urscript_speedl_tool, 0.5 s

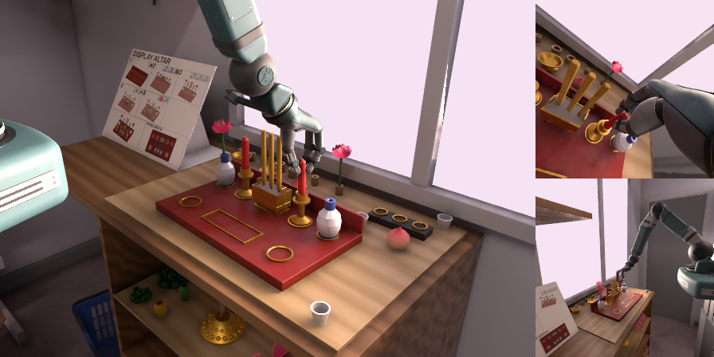R 68 353 822, 3 100 4, 82 -5 57, 8, tips 15 35 124, 24 59 126, 7 58 125. Base. Camera 509, 0 42 91, 100 -1 0

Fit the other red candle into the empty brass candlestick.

speedl(in_tool([0.000, 0.000, 0.000, 0.00, 0.00, 0.00]), a=5)
rq_move(202)
set_thumb([-0.002, -0.027, 0.004])
set_index([0.002, 0.022, 0.003])
set_middle([0.000, 0.021, 0.004])
set_base([0.000, 0.000, 0.000])
